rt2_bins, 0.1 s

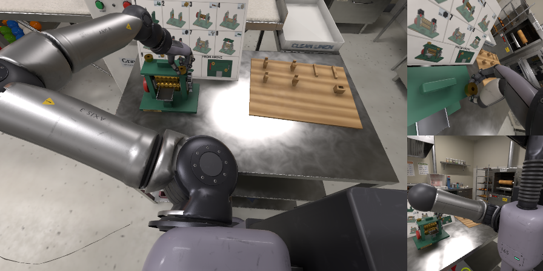R 163 -552 159, 0 0 -100, -84 -55 0, 17, tips 0 25 102, 21 52 104, 8 56 105, -8 35 48. Base. Head -86 60. Camera 56 -70 571, 4 -50 -87, -100 -7 0

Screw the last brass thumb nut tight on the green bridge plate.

0 128 128 128 128 128 128 246 115 111 140 130 135 132 129 138 133 128 128 128 128 128 128 128 128
